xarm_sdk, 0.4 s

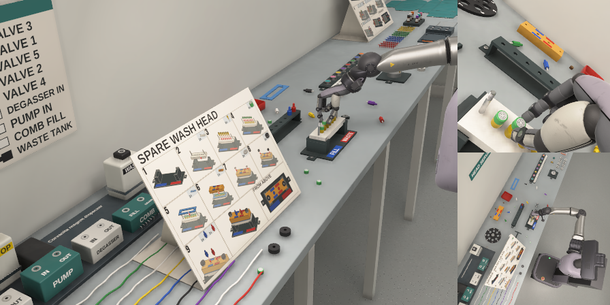R 497 -321 88, 5 27 -96, 100 -1 5, 3, tips 13 27 105, 13 49 106, 6 37 59, -8 34 52. Base. Camera -9 1015 711, 48 -75 -45, -86 -51 -5
arm.set_servo_cartesian([497.2, -320.9, 87.9, 177.0, -15.5, 90.2])
arm.set_gripper_position(31)
arm.move_thumb(12.6, 27.2, 104.9)
arm.move_index(13.2, 48.8, 105.6)
arm.move_middle(5.6, 36.7, 58.8)
arm.move_ring(-8.2, 34.0, 52.2)
base.move(0.0, 0.0, 0.0)

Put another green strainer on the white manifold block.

arm.set_servo_cartesian([496.9, -321.1, 76.1, 177.0, -15.5, 90.2])
arm.set_gripper_position(0)
arm.move_thumb(12.6, 31.3, 103.6)
arm.move_index(13.5, 45.9, 105.0)
arm.move_middle(5.6, 36.7, 60.0)
arm.move_ring(-8.2, 34.0, 52.3)
base.move(0.1, -0.2, 0.0)
